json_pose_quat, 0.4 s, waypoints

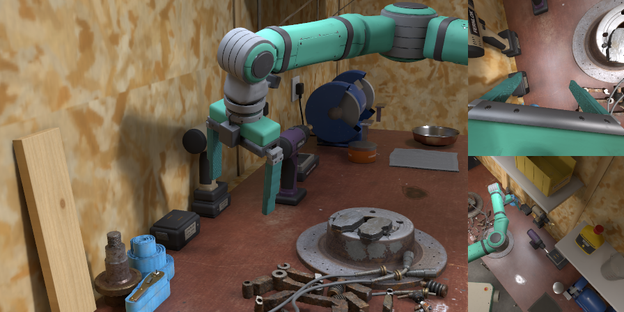R 604 -394 1032, -8 -34 -94, -41 87 -28, 128. Camera 960 485 1375, -35 -89 -28, -93 37 -3
{"arm": {"position": [0.604, -0.394, 1.032], "rotation": [0.075, 0.198, -0.964, 0.159], "gripper": 0.128}}

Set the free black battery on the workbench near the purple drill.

{"arm": {"position": [0.613, -0.409, 1.016], "rotation": [0.108, 0.436, -0.860, 0.240]}}
